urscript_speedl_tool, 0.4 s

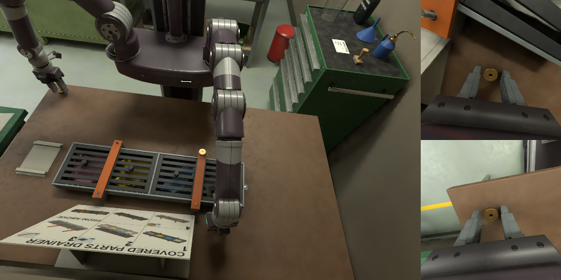R -657 790 740, -1 100 0, 100 1 -9, 40. L 92 789 137, 1 100 -3, 98 0 18, 40. Base. Camera 812, 7 85 53, 100 -8 0

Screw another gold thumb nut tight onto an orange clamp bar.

speedl(in_tool([0.000, 0.000, 0.009, 0.00, 0.00, 0.00]), a=5) # right
rq_move(148) # right
speedl(in_tool([-0.002, -0.001, 0.009, 0.00, 0.00, 0.00]), a=5) # left
rq_move(146) # left
set_base([0.000, 0.000, 0.000])
